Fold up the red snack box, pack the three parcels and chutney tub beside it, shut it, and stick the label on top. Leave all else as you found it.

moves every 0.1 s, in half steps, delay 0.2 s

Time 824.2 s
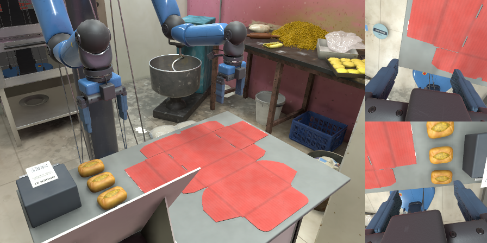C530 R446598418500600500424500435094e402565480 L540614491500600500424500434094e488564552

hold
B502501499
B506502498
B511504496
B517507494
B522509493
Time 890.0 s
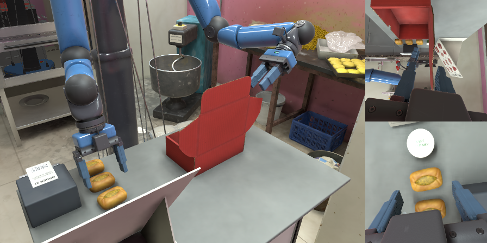C530 R449624392519595475421500438088e410575482 L553584451433552448555487417036e530561533

L501494498
hold
hold
hold
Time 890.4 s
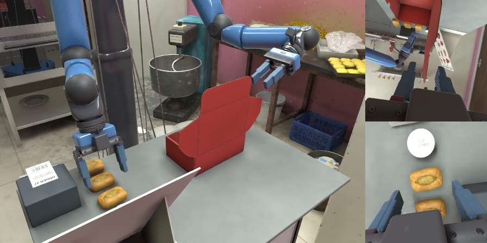C530 R449624392519595475421500438088e410575482 L554581450429542444562501421036e533559532

hold
L499500502
L496500503
L496498503
hold
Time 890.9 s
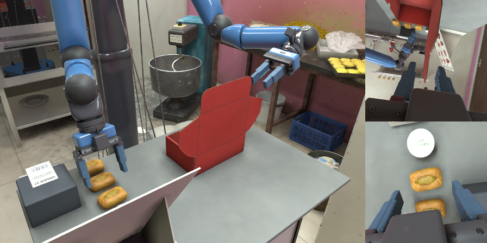C530 R449624392519595475421500438088e410575482 L553581450429542444562500421036e532560532

hold
R501504498
R508532490
R513560484
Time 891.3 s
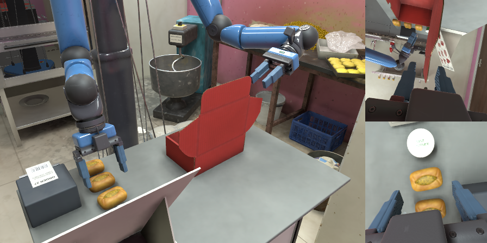C530 R449624392519595475421500438088e410575482 L553581450429543444562500421036e532560532

R514564483
R509550487500500500477 L500500500
R506528494
R503510499
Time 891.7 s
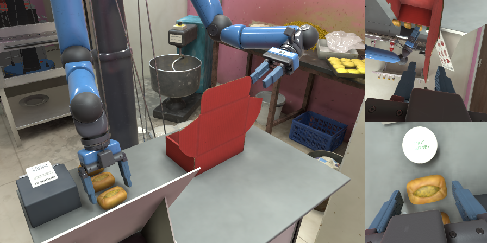C530 R452636389519595476421500438088e412574479 L553581450429543444562500421036e532560532

hold
hold
hold
hold
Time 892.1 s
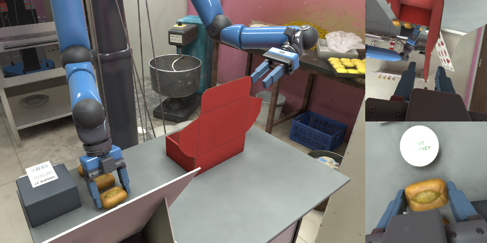C530 R452638389519595476421500438071e412573477 L553581450429543444562500421036e532560532

R496468503
R495434509500500500495
R507414520
R527410533
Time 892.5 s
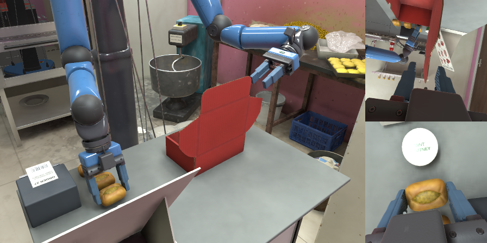C530 R452633389519595475421500438069e412574478 L553581450429543444562500421036e532560533

R559434551
R585468565
R600484571
R603484570
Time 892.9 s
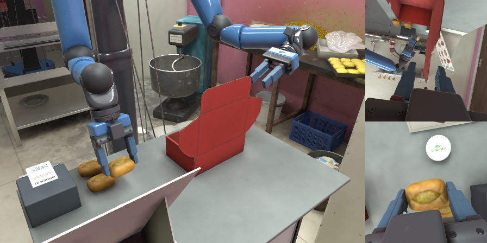C530 R458618396519595475421500439069e413574482 L553581451429543444562500421036e532560532

R601488570
R601492570
R601496570
R602498568
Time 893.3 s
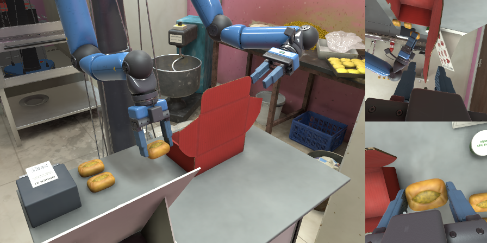C530 R483615413519595475421499439069e418574485 L553581450429543444562500421036e532560532

R603498566
R602498568
R598498566
R593498563
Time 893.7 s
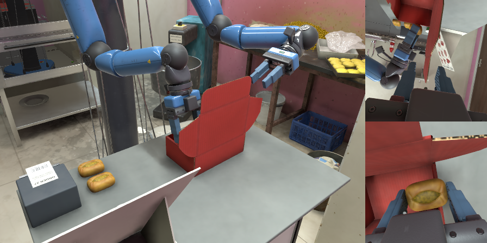C530 R506615428519595475421500439069e427572485 L553581450429543444562500421036e532560532

R582498554
R562498541
R533498523
R510498508
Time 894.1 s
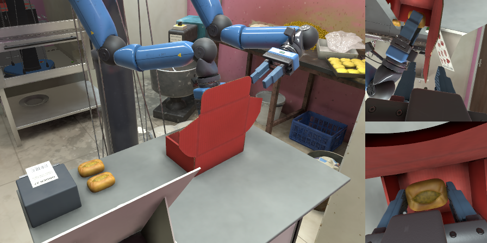C530 R525615440519595475421499439069e440568486 L553581451429543444562500421036e532560532

hold
hold
hold
R503534499
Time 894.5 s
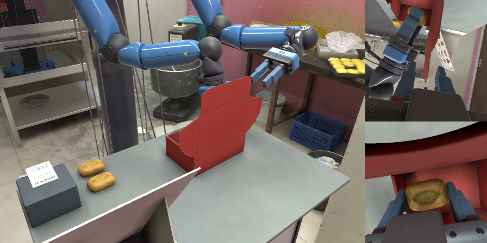C530 R528615442519595476421500438069e443567486 L553581450429542444562500421036e532560533

R504568497
R504580497
R505574496
R502562496
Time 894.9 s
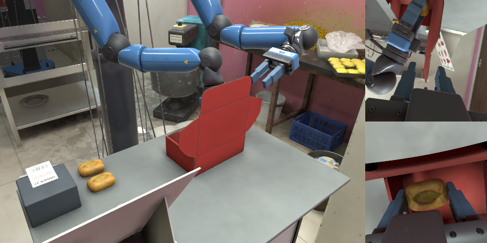C530 R528622442519595476421500438069e443566486 L553581451429543444562500421036e532560533

R501546498500500500510
R500524500500500500508
hold
hold
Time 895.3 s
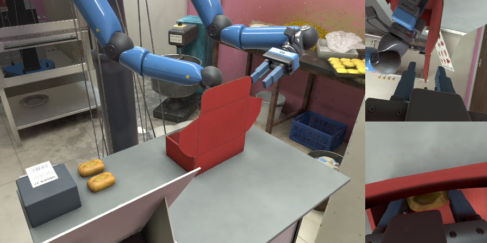C530 R529637441519595476421500438069e445565485 L553581450429543444562500421036e532560533

hold
hold
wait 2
R496468500
R492432502
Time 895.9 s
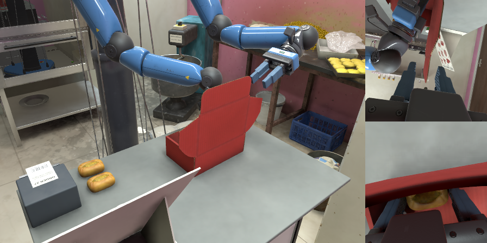C530 R529637441519595476421500438077e445565485 L553581450429543444562500421036e532560533

R487406502
R479400497
R452424476
R422458455
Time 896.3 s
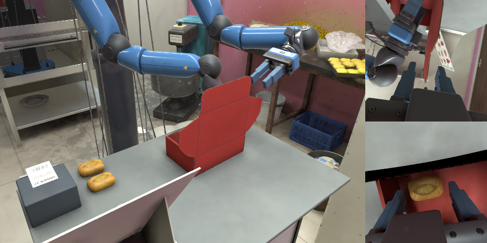C530 R528625441519595476421500438077e442567486 L553581450429542444562500421036e532560532

R405480441
R402492434500502500503
R401498436
R401498436
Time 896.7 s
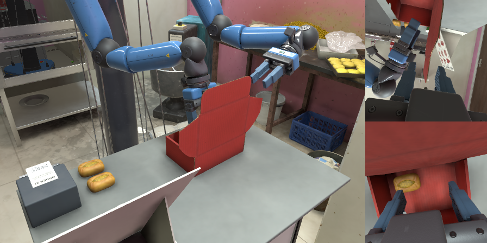C530 R513613433519595476421500438077e433571486 L553581451429542444562500421036e532560533

R403498435
R408500431
R420512422
R430520411
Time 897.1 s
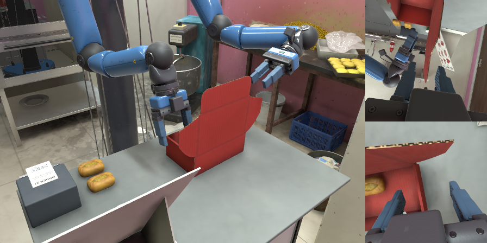C530 R491612419520595476421501439080e422574485 L553581450429542444562500421036e532560532

R439524404
R441526404
R444526407
R447524414
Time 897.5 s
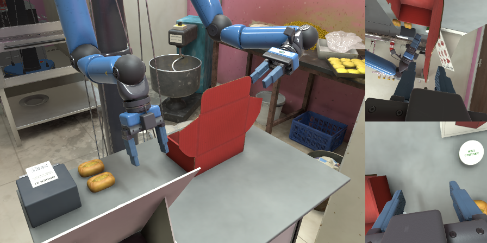C530 R475616400519595476421501439080e419573479 L553581451429542444562500421036e532560533

R455520425
R464516441
R481508469
R494500490
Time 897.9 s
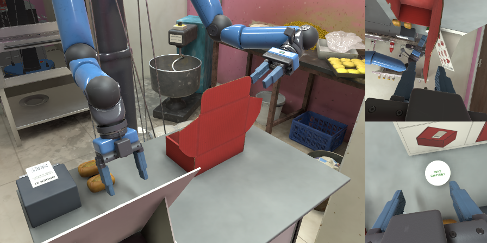C530 R464621383519595476421501439080e419569468 L553581450429543444562500421036e532560533

hold
hold
hold
hold
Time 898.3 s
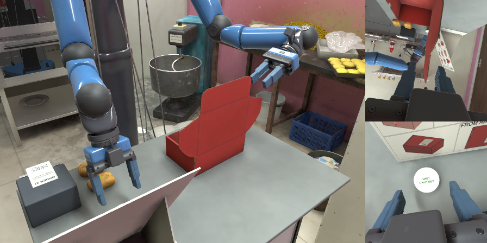C530 R461623377519595476421500439080e418568465 L553581450429543444562500421036e532560533

R506534489500498500500
R512566482
R514566483
R511548488500500500472
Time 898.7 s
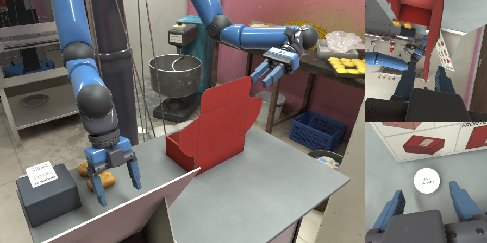C530 R461626376519595476421500439080e419567464 L553581451429542444562500421036e532560533

R506526494
R501510498
hold
hold
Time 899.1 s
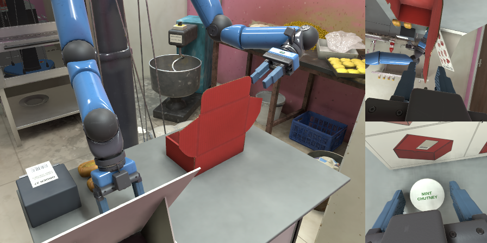C530 R464637373519595476421500438080e421565459 L553581450429543444562500421036e532560532

hold
hold
hold
R500500500500500500495
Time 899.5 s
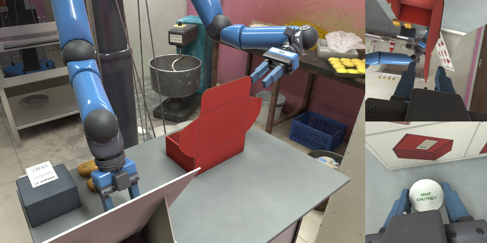C530 R463637373519595476421500438056e421565459 L553581451429543444562500421036e532560533

hold
hold
R496470507
R492440514
R494418527
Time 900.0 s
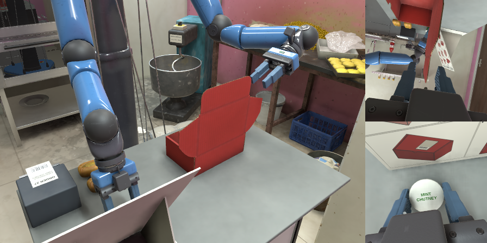C530 R463637373519595476421500438056e421565459 L553581451429542444562500421036e532560533

R501412544
R522436572
R542468594
R555484603
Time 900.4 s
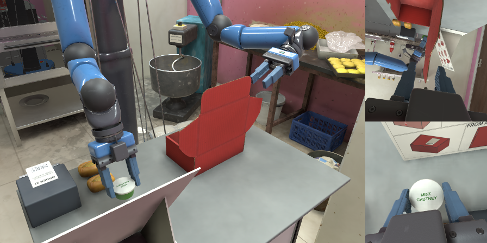C530 R463619381519595475421500439056e419569466 L553581450429542444562500421036e532560532

R559488604
R563490601
R569492595
R583494582
